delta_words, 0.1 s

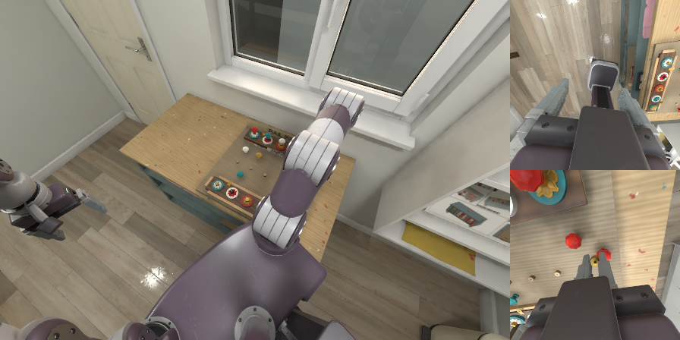R 265 788 464, 0 100 1, 85 0 -53, 16. L -452 489 157, 0 100 0, 73 0 68, 94. Base. Head -43 57. Camera 884, 0 84 54, 100 0 0

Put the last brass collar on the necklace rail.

R left 39 near 43 tipnear 1 ccw 1 close 6 L right 0 tipaway 0 B500500500
